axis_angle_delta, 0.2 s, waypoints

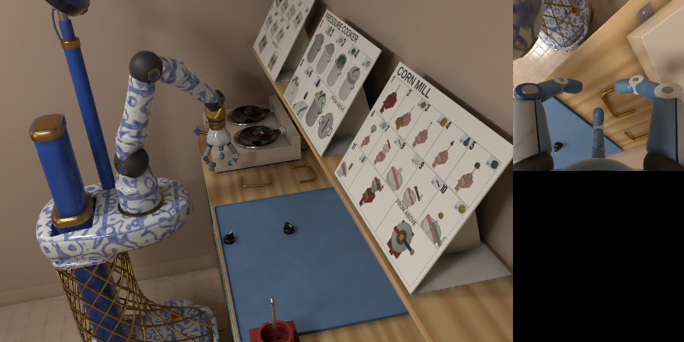R 360 127 97, 0 1 -100, 92 39 0, 51, tips 0 -34 134, 29 17 134, -29 16 134. Base. Camera 263 -1512 1034, 11 85 -52, 98 -18 -8

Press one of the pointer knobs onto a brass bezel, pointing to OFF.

position: -0.5 -5.7 -0.8; rotation: -0.01 0.02 1.00 6.9; gripper: 5.1; thumb: 0.0 0.0 0.0; index: 0.1 0.0 0.1; middle: -0.1 0.0 0.0
base: 0.0 0.0 0.0
